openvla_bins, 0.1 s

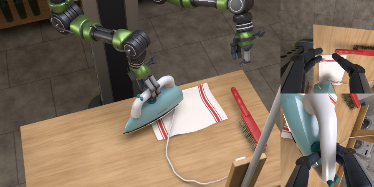R 50 9 1427, 46 81 37, 56 6 -83, 0, tips 0 -5 142, 12 2 144, -12 0 142. L 392 -135 1496, 5 61 79, 28 75 -60, 24, tips 0 21 146, 12 -20 147, -12 -20 147. Camera 1299, -5 -61 -79

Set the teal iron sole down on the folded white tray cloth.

143 123 132 129 135 137 0 128 128 128 128 128 128 128 128 128 128 128 128 128 128 128 48 128 128 128 128 128 128 128 128 128
